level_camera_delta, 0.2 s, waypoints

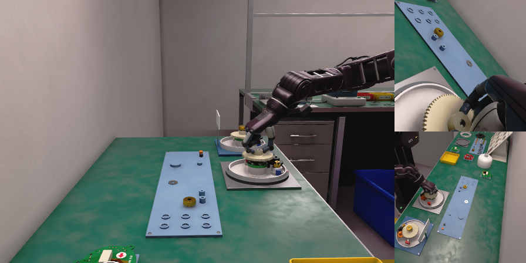R 159 269 825, -2 100 4, -97 -1 -23, 12, tips 14 22 91, 14 55 92, 5 38 54, -8 35 49, -18 34 44. Base. Camera 332, 0 24 97, 100 1 0

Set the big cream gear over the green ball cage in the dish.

R500505500500500500488t500503498i501495498m500500500r500500500l500500500 B500500500
